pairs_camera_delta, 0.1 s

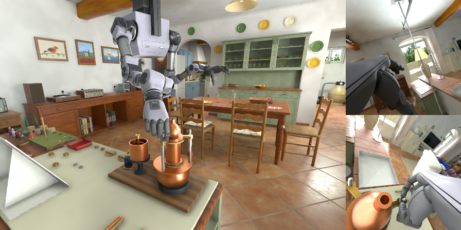R -37 86 569, 1 97 24, 23 23 -95, 6, tips 16 31 108, 22 58 110, 5 45 65, -12 41 58, -28 39 52. L 317 -247 1123, 28 84 -46, -61 53 59, 96, tips 15 12 123, 26 -105 124, 5 -106 125, -16 -106 122, -40 -102 103. Base. Camera 467, -1 -97 -25

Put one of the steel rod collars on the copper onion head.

R: position x=+0 y=+6 z=+1 grip=-6 thumb thumb_x=+1 thumb_y=+3 thumb_z=-1 index index_x=+0 index_y=-3 index_z=-2 middle middle_x=+0 middle_y=-1 middle_z=+0 ring ring_x=+0 ring_y=-1 ring_z=+1 little little_x=+0 little_y=-1 little_z=+1 | L: position x=+0 y=+0 z=+0 | base forward=+0 left=+0 turn_left=+0.0
